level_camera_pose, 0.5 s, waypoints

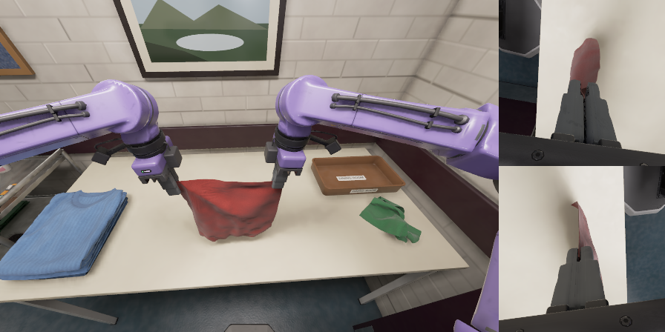R 73 340 303, -9 100 0, 7 0 -100, 2. L -185 341 284, 9 100 1, -7 0 100, 6. Base. Head 0 43. Camera 692, 0 68 73, 100 0 0
R518585326491600500507500400002 L454585321509600501493500600006 B500500500 E500500

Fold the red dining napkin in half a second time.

R518585326492600499507500400000 L454585321509600501493500600000 E499500
